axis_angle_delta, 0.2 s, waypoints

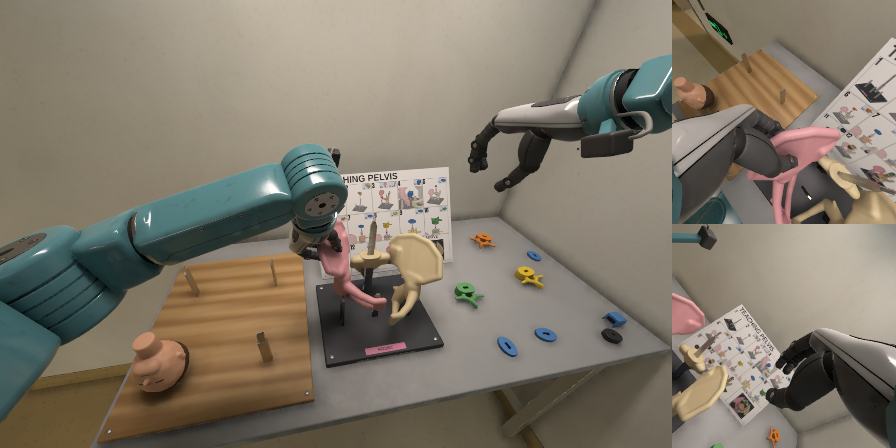R 501 -320 381, 33 -6 -94, 93 19 31, 32, tips 15 23 124, 24 70 125, 7 70 125. L 551 -71 217, 27 -61 -75, -31 -79 53, 6, tips 15 -36 124, 25 -57 125, 6 -58 125. Base. Head -10 35. Camera 190 -15 534, 81 -14 -57, -17 -98 0

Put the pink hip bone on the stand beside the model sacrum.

right position: 0.0 0.0 0.0; gripper: 3.2; thumb: 0.0 0.0 -0.1; index: 0.0 0.0 0.0; middle: 0.0 0.0 0.0
left position: 0.0 0.0 -0.8; rotation: -0.69 -0.42 -0.59 0.5; gripper: 0.0; thumb: 0.4 -2.2 -0.9; index: -0.3 1.1 -0.4; middle: -0.1 1.0 -0.5
head: -0.1 0.1
